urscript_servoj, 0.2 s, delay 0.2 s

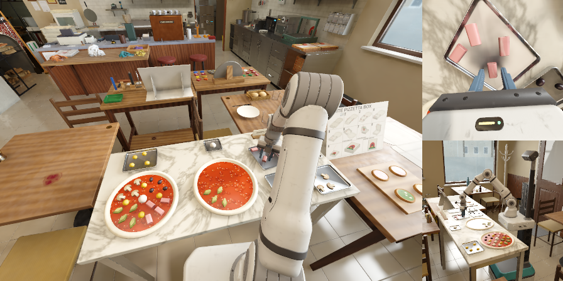R joints 22 36 104 0 40 9, 557 -199 888, 0 0 -100, -51 -86 0, 37. Torso joints 497. Base. Camera 7 142 1535, 74 -7 -67, -9 -100 0
servoj([0.3793, 0.6297, 1.8085, -0.0038, 0.6995, 0.1575])
rq_move(169)
set_torso([0.497])
set_base([0.000, 0.000, 0.0000])

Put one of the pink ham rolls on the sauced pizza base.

servoj([0.3789, 0.6465, 1.8118, -0.0045, 0.6781, 0.1574])
set_base([0.000, 0.000, -0.0005])
